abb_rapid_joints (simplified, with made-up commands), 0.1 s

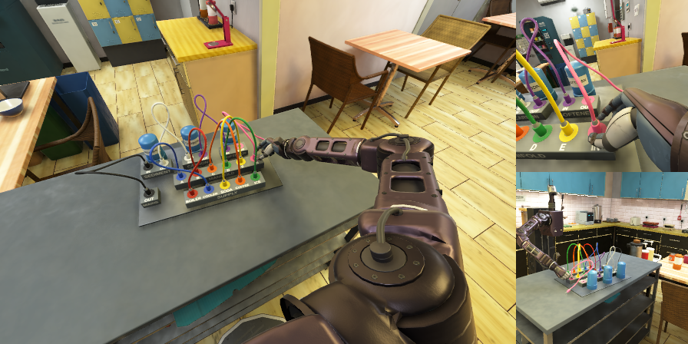R joints 50 70 -79 78 136 -6 7, 560 -360 57, 38 66 -64, 86 -52 -2, 15, tips 13 21 104, 13 58 106, 6 37 59, -8 34 52, -18 33 47. Torso joints 725. Base. Head -36 49. Camera 114 -49 584, 54 -38 -75, -58 -81 0
MoveAbsJ [50.4,69.7,-79.3,78.5,136.2,-5.5,6.8], v10, fine, tool0;
g_MoveTo 14.6;
Set_thumb [12.9,20.5,104.4];
Set_index [12.7,58.2,105.5];
Set_middle [5.7,37.3,59.4];
Set_ring [-8.4,34.5,52.4];
Set_little [-18.4,33.1,47.4];
Set_torso [725.4];
Set_base [0.0,0.0,0.0];
Set_head [-35.6,48.8];

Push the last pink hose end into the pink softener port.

MoveAbsJ [49.4,72.6,-77.0,79.8,136.6,-7.6,6.4], v150, fine, tool0;
g_MoveTo 16.1;
Set_thumb [12.2,19.1,104.5];
Set_index [12.5,58.2,105.5];
Set_middle [5.2,37.1,60.8];
Set_ring [-8.4,34.4,54.3];
Set_little [-18.3,33.5,48.1];
Set_base [0.0,0.1,0.0];
